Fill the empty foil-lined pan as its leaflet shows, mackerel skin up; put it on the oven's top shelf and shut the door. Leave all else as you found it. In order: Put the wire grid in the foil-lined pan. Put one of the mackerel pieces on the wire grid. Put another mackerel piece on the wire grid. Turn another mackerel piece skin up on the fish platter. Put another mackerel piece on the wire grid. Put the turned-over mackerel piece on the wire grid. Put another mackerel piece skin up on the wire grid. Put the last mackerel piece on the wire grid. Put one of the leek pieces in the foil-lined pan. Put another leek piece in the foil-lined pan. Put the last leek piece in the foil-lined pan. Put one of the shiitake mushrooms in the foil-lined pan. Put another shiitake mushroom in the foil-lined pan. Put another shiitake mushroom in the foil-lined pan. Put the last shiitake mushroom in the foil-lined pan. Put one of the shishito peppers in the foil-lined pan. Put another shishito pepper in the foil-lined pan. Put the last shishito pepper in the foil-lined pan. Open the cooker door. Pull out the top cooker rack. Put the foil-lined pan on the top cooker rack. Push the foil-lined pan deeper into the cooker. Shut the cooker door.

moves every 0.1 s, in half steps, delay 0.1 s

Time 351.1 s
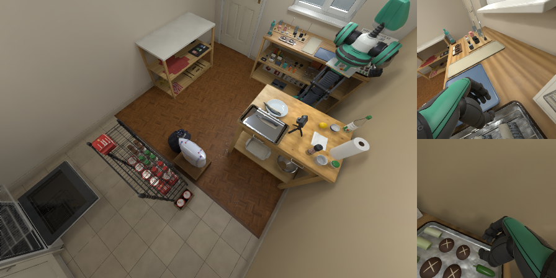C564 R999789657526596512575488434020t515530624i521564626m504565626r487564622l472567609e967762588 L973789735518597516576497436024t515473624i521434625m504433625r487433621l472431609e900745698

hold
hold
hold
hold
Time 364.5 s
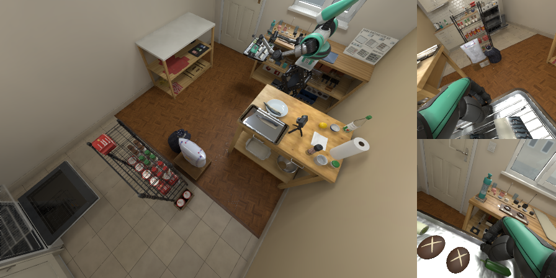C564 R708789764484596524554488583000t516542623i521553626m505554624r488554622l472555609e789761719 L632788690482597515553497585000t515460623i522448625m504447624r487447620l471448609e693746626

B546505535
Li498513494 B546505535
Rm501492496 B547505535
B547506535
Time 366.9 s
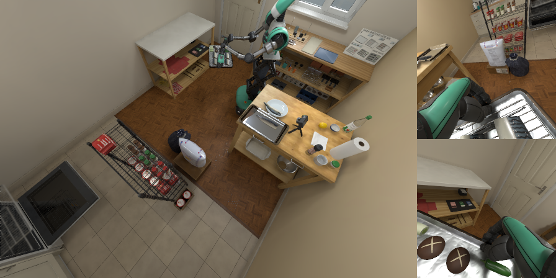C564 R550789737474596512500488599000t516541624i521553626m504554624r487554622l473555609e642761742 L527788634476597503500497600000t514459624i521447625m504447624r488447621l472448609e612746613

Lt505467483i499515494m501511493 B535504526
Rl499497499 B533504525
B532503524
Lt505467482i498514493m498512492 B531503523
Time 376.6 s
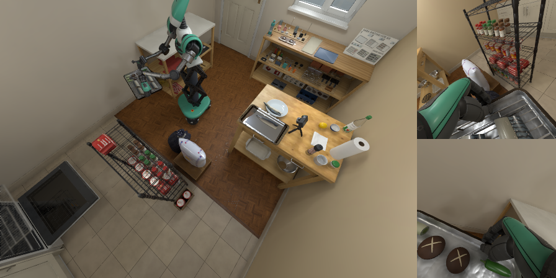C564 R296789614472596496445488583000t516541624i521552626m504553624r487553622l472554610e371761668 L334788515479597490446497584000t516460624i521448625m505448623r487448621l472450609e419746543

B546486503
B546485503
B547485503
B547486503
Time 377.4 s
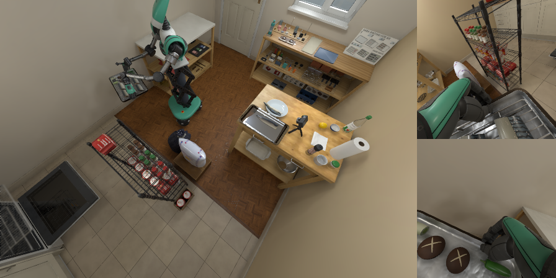C564 R258789605472596495444488582000t516541624i521552626m504553624r487553622l472554610e331761660 L297788506479597489445497583000t516460624i521448625m505448623r487448621l472450609e381746536

Rr500497499l502496499 B544486503
Lt506465481m499511494r501503499 B544486502
B543487502
Lm501509495l503505498 B543487502
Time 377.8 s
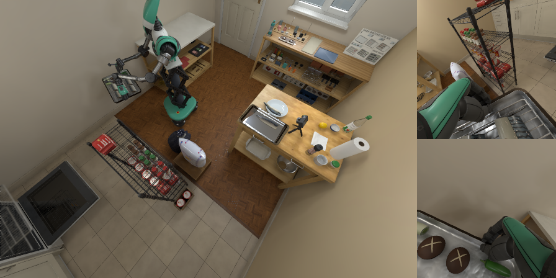C564 R242789602472596495443488581000t516541624i521552626m504553624r487554622l472554610e312761656 L282788503479597489444497583000t515460624i521448625m504448623r488447621l472450609e363746532

Lt506465481m503506498 B542487503
Lm503507497 B541487503
Lm501510495 B540488502
B540488502
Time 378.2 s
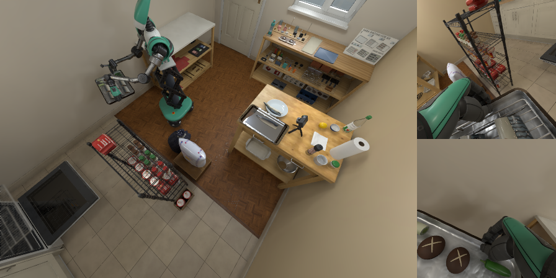C564 R222789596472596495442488581000t516541624i521552626m504553624r487554622l472554610e294761652 L263788498479597489443497582000t515460624i521447625m504447624r488447621l472449609e346746529

B539488502
B537488503
B536489502
B536489502
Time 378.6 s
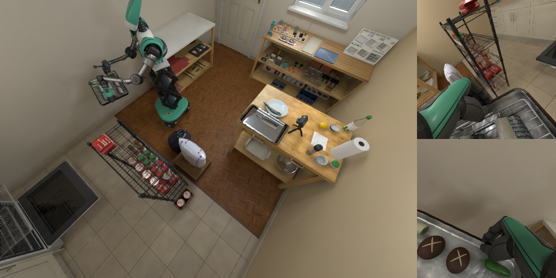C564 R206789592472596495442488581000t516541624i521552626m504553624r487554622l472554610e278761648 L247788494479597489443497582000t515460624i521447625m503448624r488447621l472449609e330746525

B535489502
B533489502
B532490502
B531490502
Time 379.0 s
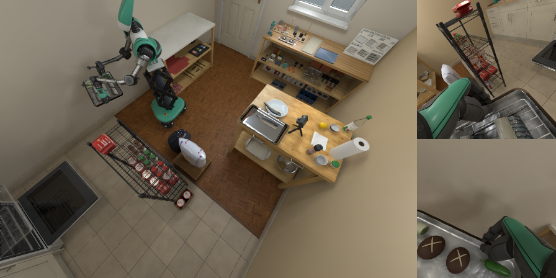C564 R192789589472596494442488580000t516541624i521552626m504553624r487554622l472554610e263761645 L234788491479597489442497582000t515460624i521447625m503448624r488447621l472449609e316746522

B530491502
B528491501
B527492501
Lr500502499 B526492502
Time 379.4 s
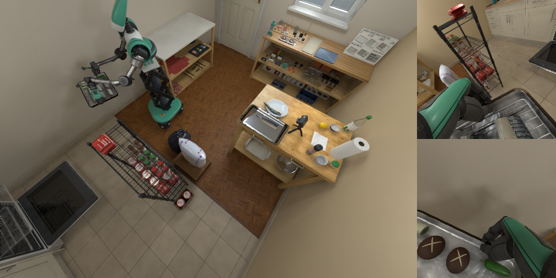C564 R180789585472596494441488580000t516541624i521552626m504553624r487554622l472554610e251761642 L222788488479597489442497581000t515460624i521447625m503448624r488447621l472449609e304746520

B525492502
B523492501
B522493501
B520494501
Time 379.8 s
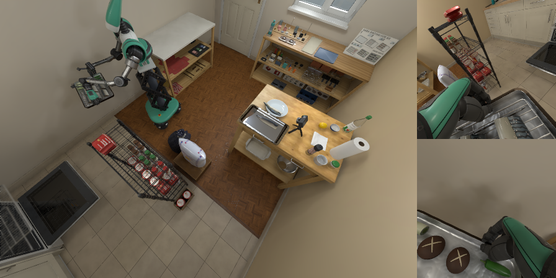C564 R170789583472596494441488580000t516541624i521552626m504553624r487554622l472554610e240761640 L212788485479597489442497581000t515460624i521447625m503448624r488447621l472449609e294746517

B519494501
Rm500493497r501496499l501495498 B517495501
B516495501
B514496501
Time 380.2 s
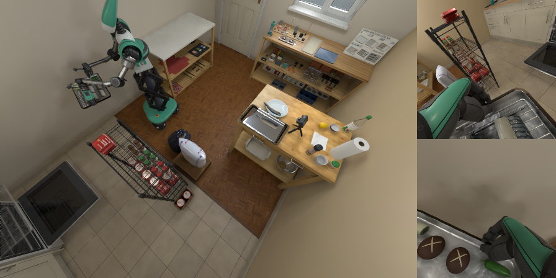C564 R162789581472596494441488580000t516541624i521552626m504553625r487553622l472553610e232761638 L205788483479597488441497581000t515460624i521447625m503448624r488447621l472449609e286746516

B513496501
B511497501
B509497500
B508498500
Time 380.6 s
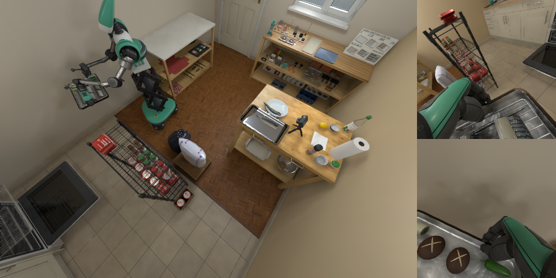C564 R157789579472596494440488579000t515541624i521552626m504553625r487553622l472553610e226761636 L200788482479597488441497581000t515460624i521447625m503448624r488447621l472449609e281746514

B506498500
B505498501
Rr501495498
B502500500
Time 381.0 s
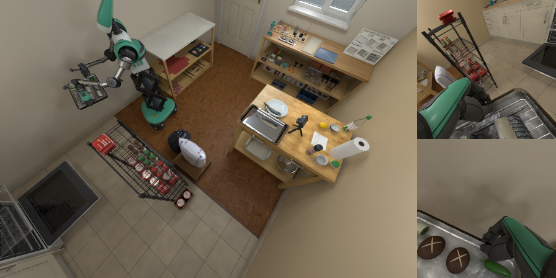C564 R155789578472596494440488579000t515541624i521552626m504553625r487553622l472553610e224761636 L198788481479597488441497581000t515460624i521447625m503448624r488447621l472449609e278746514

B504501503
B510502510
Lm501511494r500502500l502505498 B518505518
B525507525
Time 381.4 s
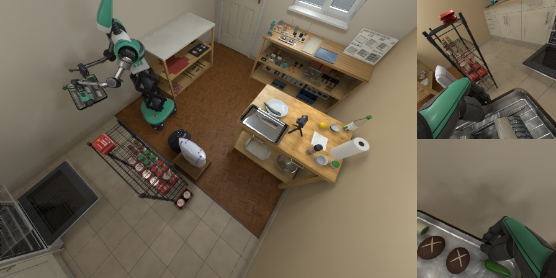C564 R154788575472596493439488578000t515541624i521552626m504553625r488553622l472553610e222761634 L199788478479597488440497580000t515460624i521447625m503448624r488447621l472449609e278746512

R498498494500504500500 B531509531
Lm503509495r500503499l502504498 B535510535
B536511537
B535510536
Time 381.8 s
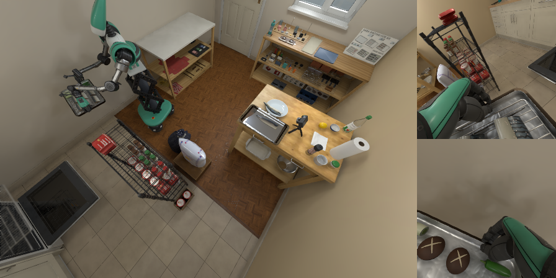C564 R147789551473596491433488573000t515541624i521552626m504553625r488553622l472553610e211761618 L201788459481597486433497574000t515460624i521447625m502448624r487447622l471449609e277746502

B532509533
B528508528
Lm502510494 B521506522
B513503513
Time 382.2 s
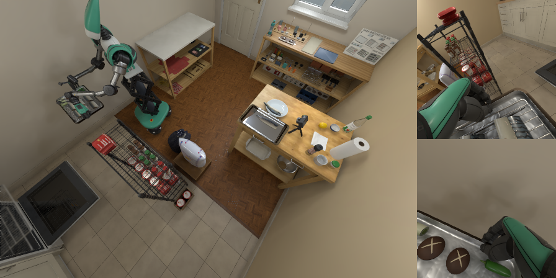C564 R144789531474596489427488567000t515540624i521552626m504553625r488553622l472553610e201761600 L205788443482597485427497568000t515460624i521447625m502448624r487447622l471449609e278746490

hold
hold
hold
hold
